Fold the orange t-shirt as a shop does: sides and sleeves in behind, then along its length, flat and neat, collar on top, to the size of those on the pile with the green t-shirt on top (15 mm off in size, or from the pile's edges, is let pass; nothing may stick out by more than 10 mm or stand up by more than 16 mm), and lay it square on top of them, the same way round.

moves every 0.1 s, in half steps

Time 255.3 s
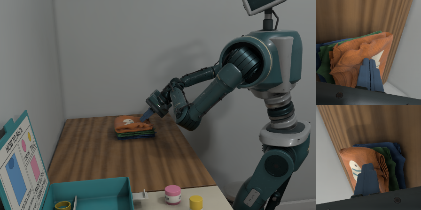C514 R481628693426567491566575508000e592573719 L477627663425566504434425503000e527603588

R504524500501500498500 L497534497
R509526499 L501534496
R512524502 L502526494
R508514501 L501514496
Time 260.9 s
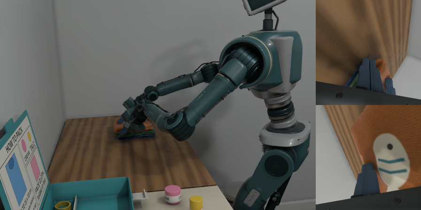C514 R448631674424564504564576497000e562574677 L456637644446567551451426546000e516598548

R500512500 L499534504500534500500
R500508500 L497526508500528500500
L497518508500522500500
L499512508500514500500
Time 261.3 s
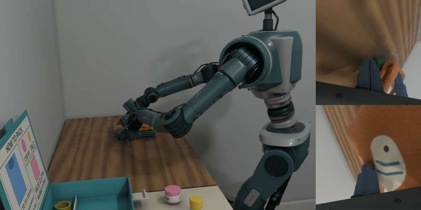C514 R448632674424564504564576497000e562575676 L455642645456567560461426554000e514595546

L498504510
L500502511
L501500509
L500500506
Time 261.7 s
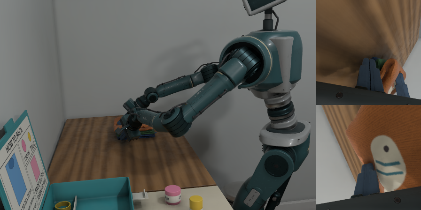C514 R448632674424564504564576497000e562575676 L455643647457567561461426555000e513595548

L498500506
L497500508
L499500508
L500500506
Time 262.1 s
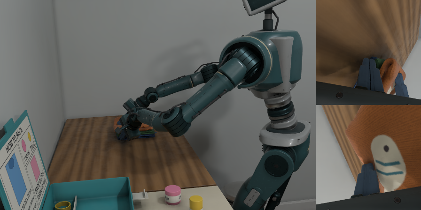C514 R448632674424564504564576497000e562575676 L455642648457567560461426555000e513595549

L500500506
L500500506
R500500500
L501500503
hold
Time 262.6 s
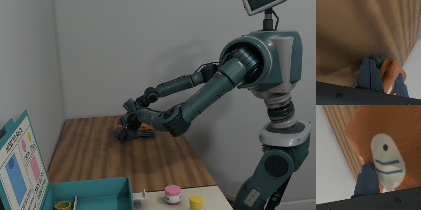C514 R448632674424564504564576497000e562575676 L455642649457567560461426555000e513595550

hold
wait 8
R502480501 L504494484500496500500
R504460501 L509482471500492500500
R506452507501500498500 L508466473498486499500
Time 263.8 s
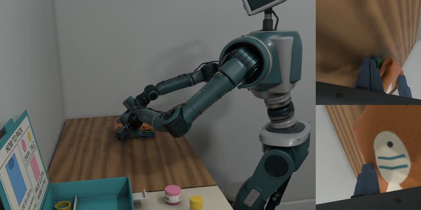C514 R448628674424564504564577497000e563573680 L456641646455567559460426554000e513595547

R510456508500500496500 L506450483497482497500
R512460513498500495500 L508444490497480497500
R514464514498498493509 L509442493495478496509
R518468515501498492500e509476533 L514448497494474493500
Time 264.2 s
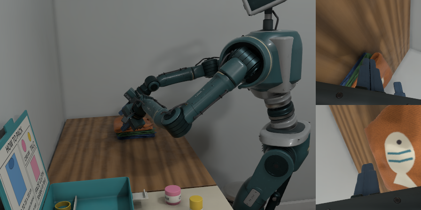C514 R451619677426567503567574496000e564569688 L458629643449569550450428549001e513594546

R521472518501498492524e510474536 L516452502495474492523
R528474523500496489500 L521456508495474492500
R531476524499496487529 L523458508493474491527
R535478526499494487500 L527460514492474488500
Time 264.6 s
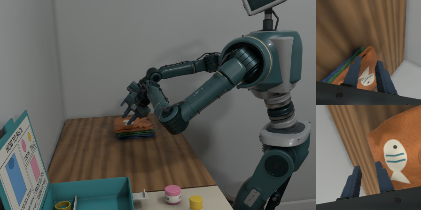C514 R456613681431573502573569498033e567564697 L462619644445575536437434541033e511593553

R537480527499494487528 L530462516492472488528
R539480527499494485500 L532464518494472487500
R540480525501494485523 L532468516494472487523
R538480525501494485500 L533470514494474487500
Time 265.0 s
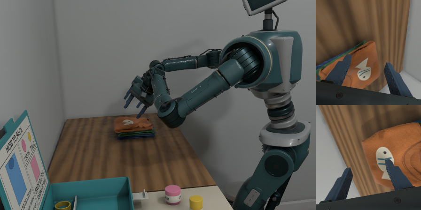C514 R465609687439579499579561501069e571561704 L468611648446581521424442529069e510591566

R538482525499494485517 L535474515495476485517
R536484524499494485500 L535476515497476486500
R534484523501494485512 L535478515497478486512
R533486521501494485500 L534480517497478486500
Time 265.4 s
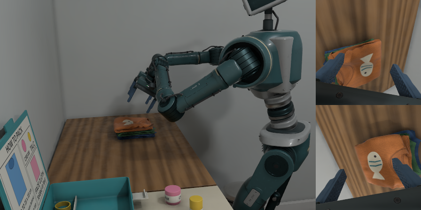C514 R472605692448586497585552505094e575558709 L476606651452587510414451516094e510589578

R531488520500494487509 L532482516499480487509
R529488519500494487500 L532486516498482489500
R530488517500496487507 L530486516498484489507e499478532
R528490517502496490500 L530488516500484489500e485462518
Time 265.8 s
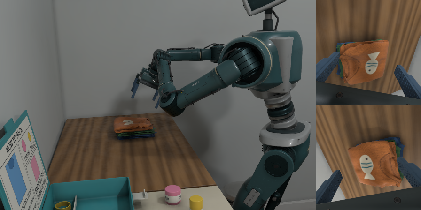C514 R479602696457590495590543509110e577555712 L483602655459591502409459504110e511586587

R524492515502494490500 L527490512500484489500e479456509
R515496510 L516494508e485470505
hold
R500500500 L500500500501500498500
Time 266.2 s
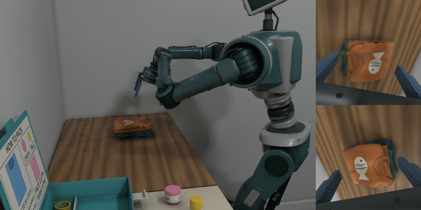C514 R483601699461592495591539512110e578554713 L487601657464593499407464498110e509580588

hold
hold
hold
R497514497500500506493 L496514505499502508493e496496494
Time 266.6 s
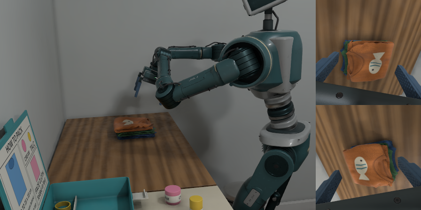C514 R482601698460592495591540511110e578554713 L487601657464593499407464498110e509580588

R494526493499500515500 L492528510498502516500e493494489
R490538492497500518500 L490536511499502519500e497502490
R488540493497500520493 L489538513501502522500
R486546491496500522500e520532510 L486546514501504526500
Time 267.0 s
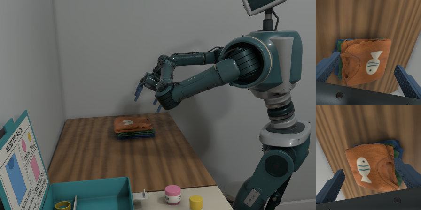C514 R480609697448585493585552511096e582560716 L484609659450586500414450499103e508580587

R485548490497500525493 L484548515500506528493
R481550489497500526500 L478550513500506528493
R479550488497500526493 L475550514500506528493
R482548491495500524500 L480550514501504526493
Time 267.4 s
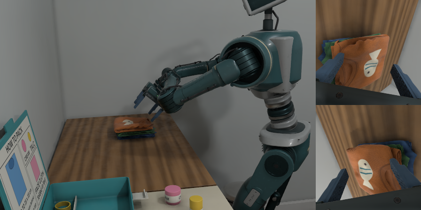C514 R476620695433574491573568509081e585568716 L480620662433574502426433503089e510584586

R488548493497500520493 L488548510501502520493
R494544498499502515500 L494546504501502513493
R498540499499500508493 L499544502501502509493
R500532500499500504500 L500538500500500504493
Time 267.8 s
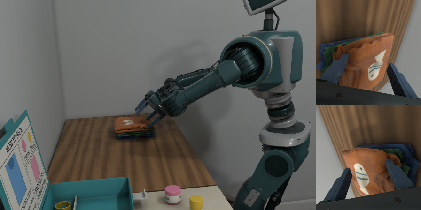C514 R475628694426567490566575508066e587576714 L480628664426567504433426503073e513588587

R499530502500500500493 L496540499499500502493
R497532503 L491540501500500500493
R496526500500500500493 L491536497498498499493
R494512498 L491524497
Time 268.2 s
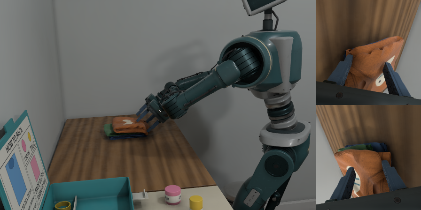C514 R475633694426567491566574508052e587578713 L478634664426567503433426503060e514590587

R503498499500500500493 L502498501501500503493
R509496499 L504496500
R508500501500500500493 L503500499500500500493
R508502501 L504500500
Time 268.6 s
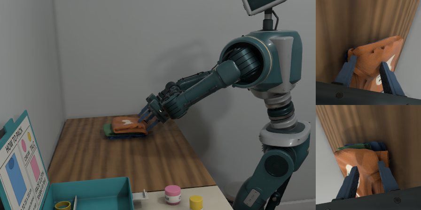C514 R476633694426567491566574508038e588578714 L479634664426567503433426503046e515590587

R511500500500500500493 L507500498500500500493
R511498498 L507500498
R509500499500500500493 L504500500500500500493
R504500500
